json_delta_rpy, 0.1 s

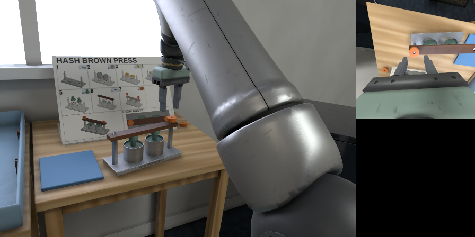R 642 -147 159, -1 0 -100, -25 97 0, 44. Base. Camera -62 213 421, 82 -46 -36, -46 -88 8

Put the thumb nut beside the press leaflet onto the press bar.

{"arm": {"position": {"x": 2.6, "y": 2.3, "z": 3.7}, "rotation": {"roll": 0.1, "pitch": 0.3, "yaw": 3.7}}}
